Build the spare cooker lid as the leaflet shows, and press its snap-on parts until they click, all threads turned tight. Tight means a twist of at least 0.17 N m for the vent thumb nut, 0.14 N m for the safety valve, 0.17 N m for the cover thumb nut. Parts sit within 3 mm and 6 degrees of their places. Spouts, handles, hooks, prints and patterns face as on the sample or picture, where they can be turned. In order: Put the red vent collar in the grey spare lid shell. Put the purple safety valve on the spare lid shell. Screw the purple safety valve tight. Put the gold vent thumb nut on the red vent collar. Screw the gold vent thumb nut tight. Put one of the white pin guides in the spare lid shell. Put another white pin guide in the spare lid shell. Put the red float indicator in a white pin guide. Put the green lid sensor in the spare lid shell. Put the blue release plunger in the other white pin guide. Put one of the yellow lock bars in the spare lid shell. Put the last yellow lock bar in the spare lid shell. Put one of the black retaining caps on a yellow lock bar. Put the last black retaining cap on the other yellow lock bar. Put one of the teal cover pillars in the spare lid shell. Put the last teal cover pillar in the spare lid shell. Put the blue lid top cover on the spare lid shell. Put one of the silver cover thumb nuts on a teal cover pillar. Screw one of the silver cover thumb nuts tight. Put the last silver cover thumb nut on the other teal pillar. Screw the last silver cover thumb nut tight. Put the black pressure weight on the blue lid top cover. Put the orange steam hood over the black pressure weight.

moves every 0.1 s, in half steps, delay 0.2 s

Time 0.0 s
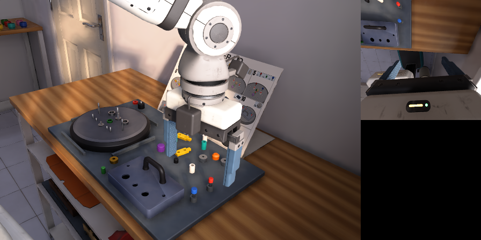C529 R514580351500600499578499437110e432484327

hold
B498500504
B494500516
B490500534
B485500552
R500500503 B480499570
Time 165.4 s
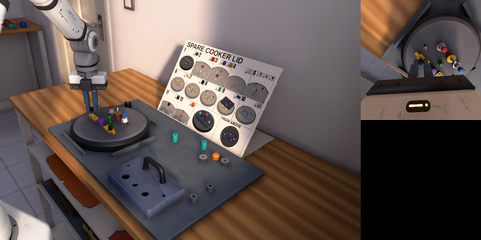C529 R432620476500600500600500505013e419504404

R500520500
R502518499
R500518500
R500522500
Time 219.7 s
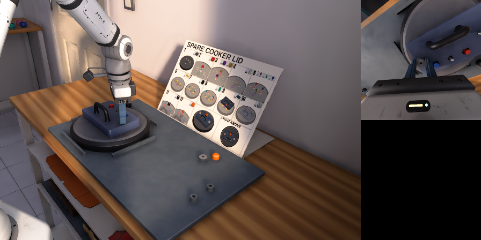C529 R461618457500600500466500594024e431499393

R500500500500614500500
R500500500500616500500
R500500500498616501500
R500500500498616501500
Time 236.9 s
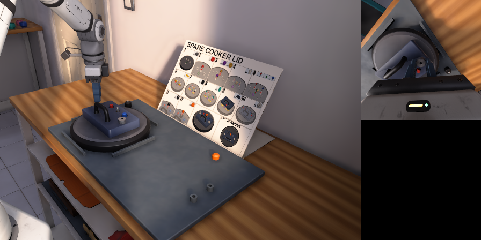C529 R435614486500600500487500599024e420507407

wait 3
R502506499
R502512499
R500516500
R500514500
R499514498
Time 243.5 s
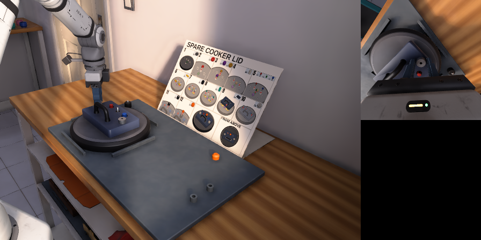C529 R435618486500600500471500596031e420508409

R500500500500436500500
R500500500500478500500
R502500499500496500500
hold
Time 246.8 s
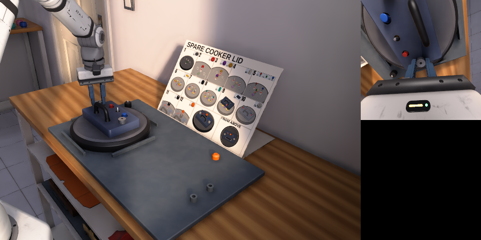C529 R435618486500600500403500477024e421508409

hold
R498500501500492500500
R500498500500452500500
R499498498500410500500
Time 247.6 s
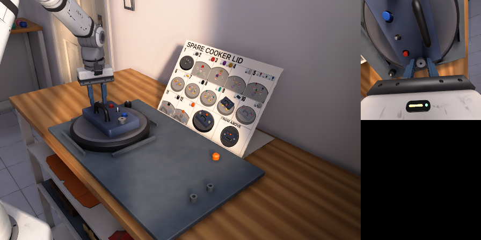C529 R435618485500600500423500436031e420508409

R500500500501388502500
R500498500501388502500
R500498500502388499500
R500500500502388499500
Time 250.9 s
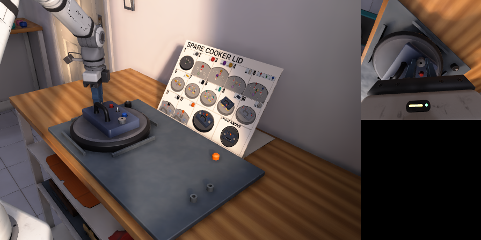C529 R435618486500600500528500596023e420508409

R500500500498612501500
R500498500500612500500
R500498500500612500500
R500498500500612503500
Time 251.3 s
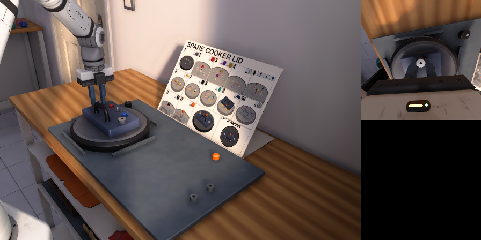C529 R435618486501600500590500543023e420508409

R500500500500612503500
R500500500500612500500
R500500500500612500500
R500498500500612500500
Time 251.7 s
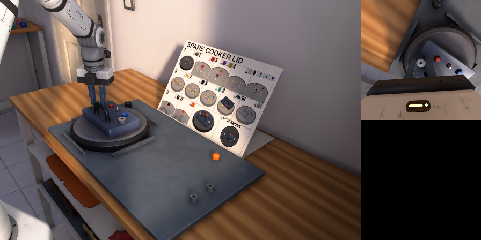C529 R435618486500600500592500461023e420508409

R502500499498612501500
R502500499498612501500
R502500499500612500500
R502500499500612500500
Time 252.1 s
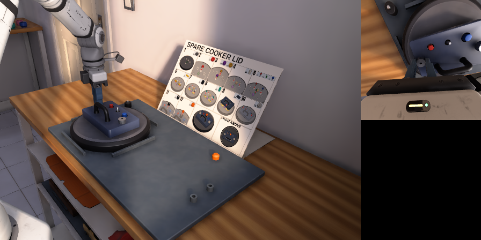C529 R435618486500600500532500405023e420508409

R502500499500612500500
R502500499500610500500
R502500499498610501500
R502500499498612501500
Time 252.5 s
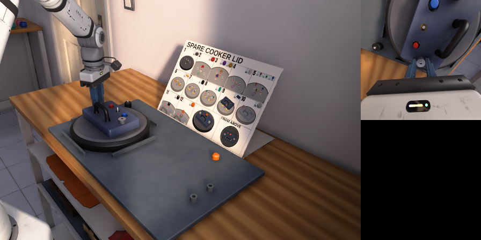C529 R435618486500600500451500413023e420508409

R502498499498612501500
R502498499498604501510
R502498499500566500508
R502498499500524500500
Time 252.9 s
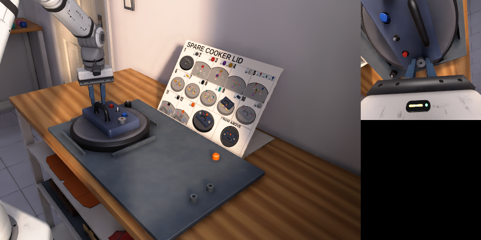C529 R435618486500600500403500477023e420508409

R499500498
R499502498498492501500
R500500500500452500500
R500500500500410500500
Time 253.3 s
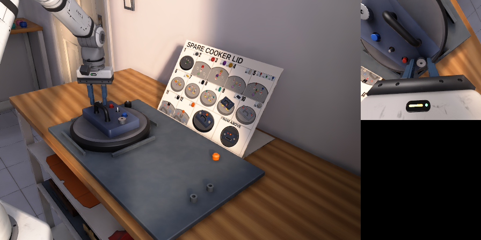C529 R435618486500600500400500496031e421508409

R499498498500392500500
R500500500500390500500
R500500500500388500500
R500500500500388500500
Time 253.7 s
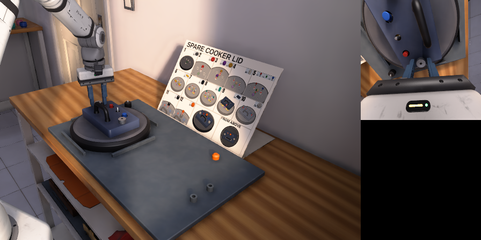C529 R435618485500600500423500436031e421508409

R500498500501388502500
R500498500501388502500
R500500500502388499500
R500500500502388499500
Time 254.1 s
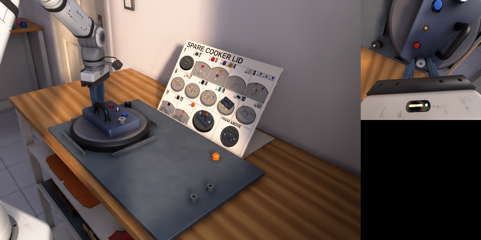C529 R435618486500600500496500400031e421508409

R499500498500388500500
R500500500500390500500
R500500500500390500500
R500500500500388500500
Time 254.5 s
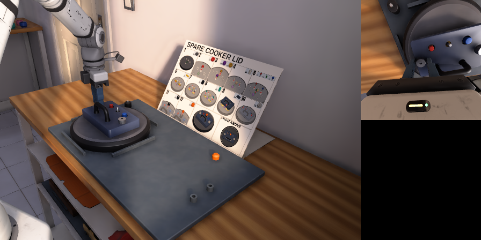C529 R435618485500600500572500431031e421508409

R500498500502388499500
R500498500502388499500
R499500498500388500500
R500500500500388500500
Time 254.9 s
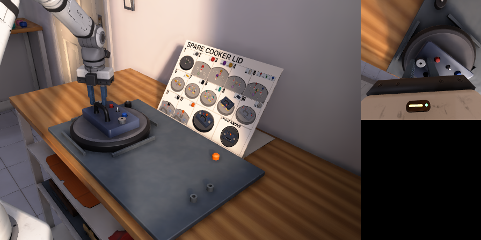C529 R435618486500600500600500507031e420508409

R500500500500388500500
R502498499502388499500
R500500500502388499500
R500500500500390500500
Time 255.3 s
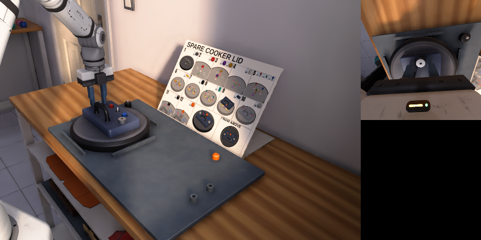C529 R435618486500600500561500580031e421508409

R500500500500390500500
R500500500502388499500
R500498500502388499500
R499498498500396500469
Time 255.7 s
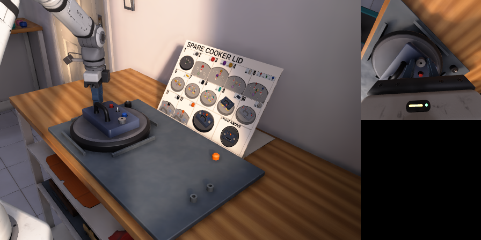C529 R435618486500600500482500598031e421508409

R500500500500434500500
hold
hold
hold
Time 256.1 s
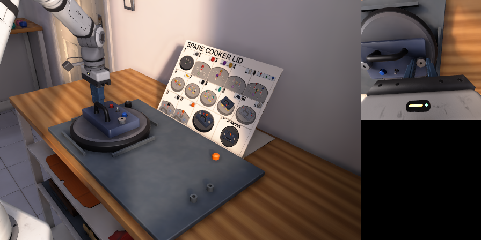C529 R435618486500600500429500570024e420508409

hold
R502500499500546500500
R502500499500594500500
R500500500500610500500
R500500500498612501500
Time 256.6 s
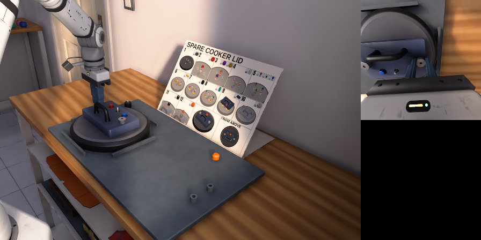C529 R435618486500600500447500585024e420508409

R500500500498612501500
R500500500500612500500
R500500500500612500500
R500500500500612500500
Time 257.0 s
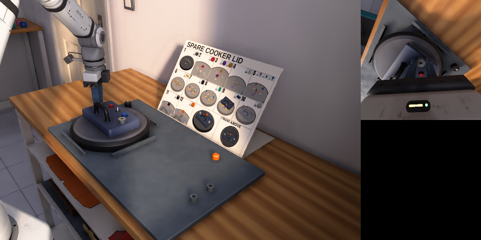C529 R435618486500600500528500596024e421508409

R500500500498612501500
R500500500498612501500
R500500500498612501500
R500500500498610501500
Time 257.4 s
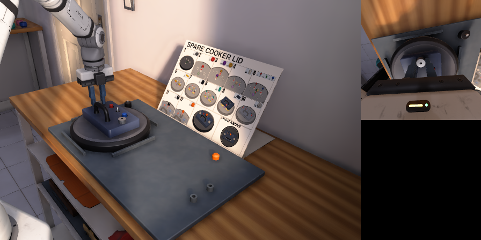C529 R435618486500600500590500543024e420508409

R500500500498610501500
R500500500500612500500
R500500500500612500500
R500500500500612500500
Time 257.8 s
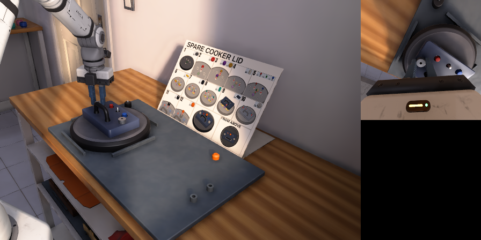C529 R435618486500600500592500462024e420508409

R502500499500612500500
R502500499500612500500
R502500499500612500500
R502500499500612500500
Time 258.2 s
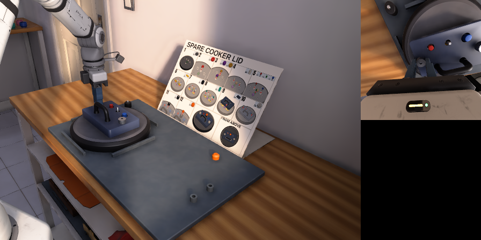C529 R435618486500600500533500406024e420508409

R502500499500612500500
R502500499501612502500
R502500499501612502500
R502500499498612501500
